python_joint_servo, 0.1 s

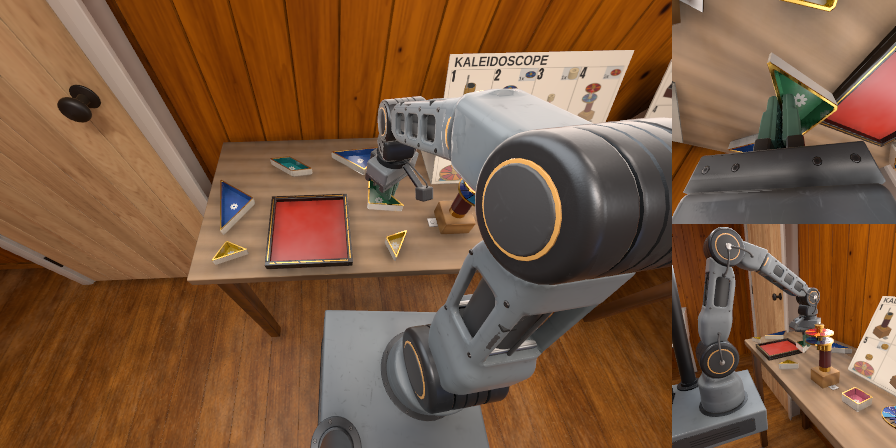R joints -10 5 119 0 57 -31, 418 61 82, 0 0 -100, -66 75 0, 3. Torso joints 353. Base. Head 1 57. Camera 10 168 568, 54 1 -84, 2 -100 0
arm.servo_j([-0.171, 0.085, 2.070, -0.004, 0.989, -0.543])
arm.gripper.move(0.003)
torso.move(0.353)
base.move(0.000, 0.000, 0.000)
head.move(0.020, 0.997)

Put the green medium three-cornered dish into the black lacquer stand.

arm.servo_j([-0.250, 0.047, 2.116, -0.005, 0.981, -0.778])
arm.gripper.move(0.000)
